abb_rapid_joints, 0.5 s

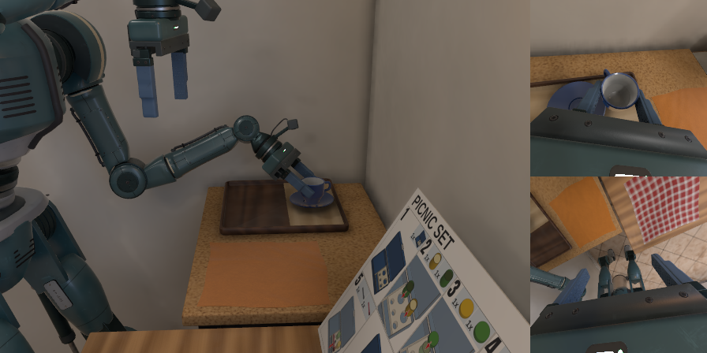R joints 115 28 -88 99 -65 100 -107, 407 -81 380, 0 0 -100, 0 -100 0, 110. L joints 18 -1 22 97 19 -68 148, 585 318 86, 78 -11 -62, -15 -99 0, 56. Torso joints 431. Camera 719 -799 549, -20 91 -36, 98 21 -2
T_ROB_R: MoveAbsJ [115.3,28.1,-87.8,98.7,-65.5,100.1,-106.7], vmax, fine, tool0;
T_ROB_R: g_MoveTo 110.0;
T_ROB_L: MoveAbsJ [17.5,-1.1,21.6,97.1,18.6,-67.8,148.2], vmax, fine, tool0;
T_ROB_L: g_MoveTo 56.3;
Set_torso [430.8];

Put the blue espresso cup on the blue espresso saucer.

T_ROB_L: MoveAbsJ [15.2,0.8,25.1,99.4,21.1,-68.2,147.8], vmax, fine, tool0;
T_ROB_L: g_MoveTo 46.3;
